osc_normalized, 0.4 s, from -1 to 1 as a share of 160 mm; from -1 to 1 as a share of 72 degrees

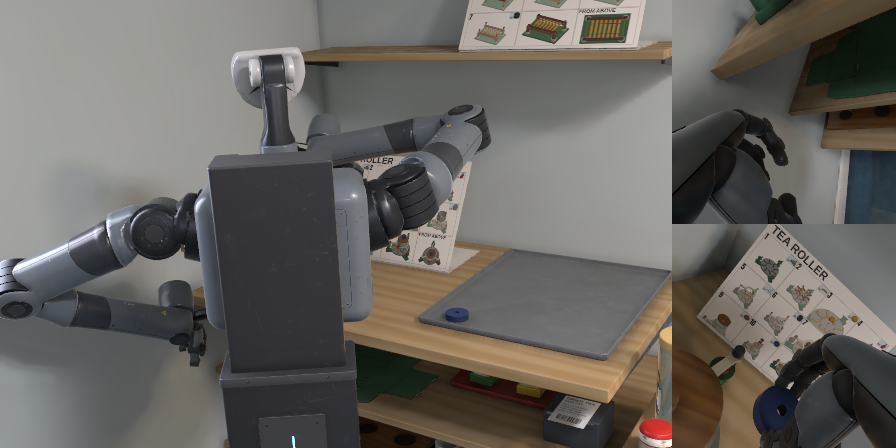R 620 -107 1017, -2 1 -100, 86 -51 -2, 43, tips 16 17 124, 26 76 125, 6 77 124, -14 43 57. L 401 258 723, 0 0 -100, -100 -9 0, 16, tips 18 -24 107, 26 -69 109, 6 -44 75, -13 -40 67. Base. Camera -1278 -102 1530, 96 1 -29, -1 -100 -7

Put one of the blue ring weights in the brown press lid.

[0.102, 0.467, 0.159, -0.002, -0.002, -0.001, 0.41, 0.000, 0.000, 0.000, 0.000, 0.000, 0.000, 0.000, 0.000, 0.000, 0.000, 0.000, 0.000, 0.000, 0.000, 0.000, 0.000, 0.000, 0.000, 0.66, 0.000, 0.000, 0.000, 0.000, 0.000, 0.000, 0.000, 0.000, 0.000, 0.000, 0.000, 0.000, 0.000, 0.000, 0.000]
